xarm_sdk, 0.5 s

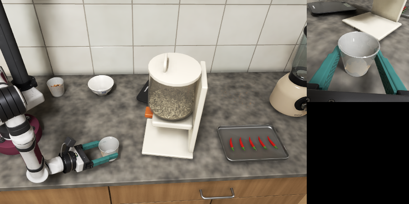R 323 178 40, 21 93 -29, 97 -22 0, 63. Camera 799 -169 808, -46 57 -68, 76 65 3
arm.set_servo_cartesian([323.3, 177.6, 40.5, -179.8, -73.1, 76.9])
arm.set_gripper_position(672)

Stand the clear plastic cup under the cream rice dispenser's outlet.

arm.set_servo_cartesian([353.6, 238.0, 72.3, -179.9, -73.1, 73.2])
arm.set_gripper_position(650)
